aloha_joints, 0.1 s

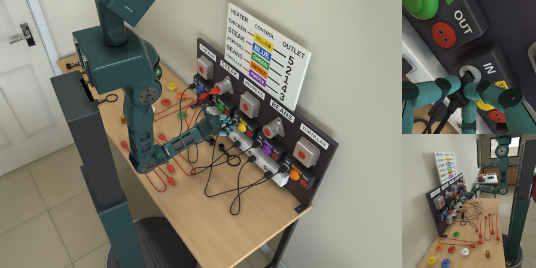R joints -3 -11 114 41 -67 31, 499 96 194, 91 11 -40, 30 -85 44, 13, tips 0 -21 151, 2 1 149, -18 11 150. Torso joints 805. Base. Camera -155 -804 1308, 33 59 -73, 88 -48 1
[-0.047, -0.200, 1.983, 0.717, -1.163, 0.547, 0.09, 0.000, -0.021, 0.151, 0.002, 0.001, 0.149, -0.018, 0.011, 0.150, 0.805, 0.000, 0.000, 0.000]

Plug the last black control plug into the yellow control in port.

[-0.050, -0.184, 1.972, 0.714, -1.164, 0.552, 0.00, -0.001, -0.003, 0.143, 0.000, 0.001, 0.149, 0.000, -0.009, 0.137, 0.805, 0.000, 0.000, 0.000]
